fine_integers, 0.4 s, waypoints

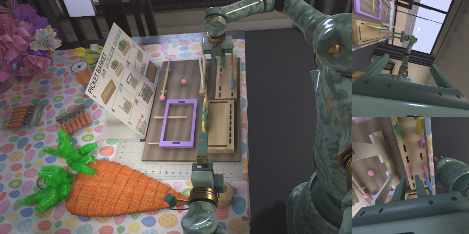R 481 -382 128, 0 0 -100, -100 1 0, 24. L 484 159 304, 0 -100 0, 1 0 100, 110. Base. Camera 390 654 1011, 20 -64 -74, -98 -11 -16
48070,-38247,12808,22132,-22279,-56,2441,48407,15936,30421,15724,73,-135,11000,0,0,0

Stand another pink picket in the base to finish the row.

48165,-38157,8282,22130,-22279,-55,2441,48416,15955,30407,15721,74,-137,11000,-4,2,0
